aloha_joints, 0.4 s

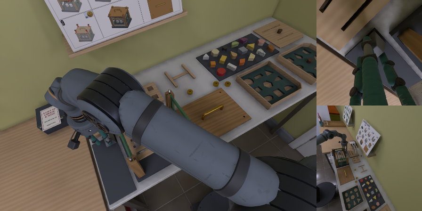R joints -59 27 70 55 -17 64 14, 560 392 43, 0 0 -100, -1 -100 0, 41. Torso joints 854. Base. Camera 192 273 670, 53 -19 -82, -46 -89 -9
[-1.027, 0.479, 1.230, 0.957, -0.298, 1.121, 0.249, 0.32, 0.854, 0.000, 0.000, 0.000]

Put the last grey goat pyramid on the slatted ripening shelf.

[-1.031, 0.485, 1.175, 0.980, -0.310, 1.160, 0.272, 0.29, 0.854, 0.000, 0.000, 0.000]
